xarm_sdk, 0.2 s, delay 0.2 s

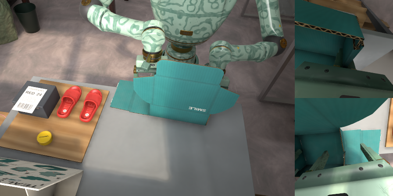R 508 -121 900, 22 5 -97, 10 -99 -3, 100. L 504 110 833, 43 -2 -90, 5 100 0, 9. Base. Camera 1115 -77 1557, -64 -6 -77, -14 99 4
right.set_servo_cartesian([507.6, -120.6, 900.1, -178.3, -13.0, 5.4])
right.set_gripper_position(772)
left.set_servo_cartesian([503.5, 110.2, 833.1, 180.0, 25.5, 177.4])
left.set_gripper_position(67)
base.move(0.0, 0.0, 0.0)

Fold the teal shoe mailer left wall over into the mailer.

right.set_servo_cartesian([462.9, -183.1, 916.5, -172.3, -15.6, 34.4])
left.set_servo_cartesian([503.7, 110.0, 830.5, 179.9, 25.9, 177.9])
left.set_gripper_position(2)
